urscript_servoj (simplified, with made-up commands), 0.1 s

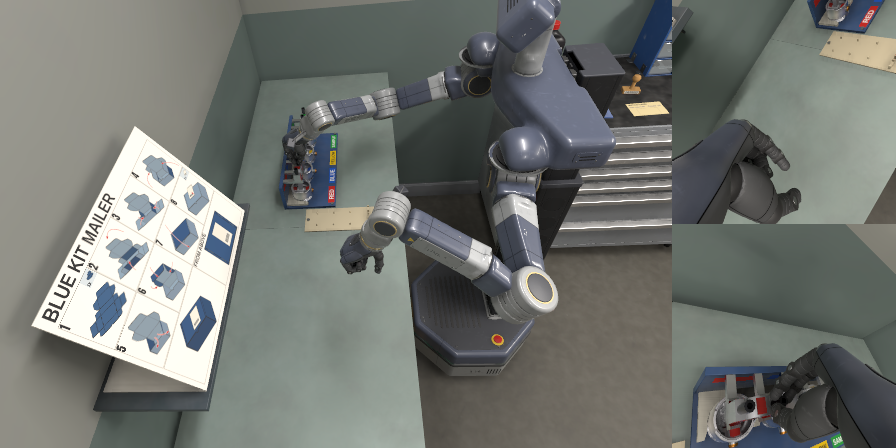R joints 7 70 -54 65 17 -101 70, 645 -107 157, 0 0 -100, 81 -59 0, 3, tips 15 38 123, 24 53 124, 5 59 126, -10 43 56, -22 42 51. L joints 78 87 -63 97 92 -96 -6, 420 373 241, -24 11 -96, -88 40 26, 12, tips 15 -27 124, 15 -65 125, 7 -43 74, -10 -40 66, -22 -39 60. Torso joints 591. Base. Camera 408 928 1074, 9 -64 -77, -100 -3 -9
right: servoj([0.1183, 1.2209, -0.9353, 1.1292, 0.2890, -1.7603, 1.2218])
right: rq_move(247)
right: set_thumb([0.015, 0.038, 0.123])
right: set_index([0.024, 0.053, 0.124])
right: set_middle([0.005, 0.059, 0.126])
right: set_ring([-0.010, 0.043, 0.056])
right: set_little([-0.022, 0.042, 0.051])
left: servoj([1.3667, 1.5127, -1.0957, 1.6851, 1.6118, -1.6700, -0.1128])
left: rq_move(223)
left: set_thumb([0.015, -0.027, 0.124])
left: set_index([0.015, -0.065, 0.125])
left: set_middle([0.007, -0.043, 0.074])
left: set_ring([-0.010, -0.040, 0.066])
left: set_little([-0.022, -0.039, 0.060])
set_torso([0.591])
set_base([0.000, 0.000, 0.0000])

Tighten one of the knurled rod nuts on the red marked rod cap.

right: servoj([0.1222, 1.2199, -0.9327, 1.1322, 0.2923, -1.7595, 1.2159])
right: rq_move(234)
right: set_thumb([0.013, 0.035, 0.123])
right: set_index([0.024, 0.057, 0.124])
right: set_middle([0.006, 0.062, 0.126])
right: set_ring([-0.010, 0.042, 0.056])
right: set_little([-0.021, 0.042, 0.051])
left: servoj([1.3666, 1.5128, -1.0956, 1.6859, 1.6119, -1.6700, -0.1118])
left: rq_move(224)
left: set_index([0.015, -0.066, 0.125])
left: set_middle([0.006, -0.043, 0.074])
left: set_little([-0.021, -0.039, 0.060])
set_base([0.000, 0.000, -0.0002])
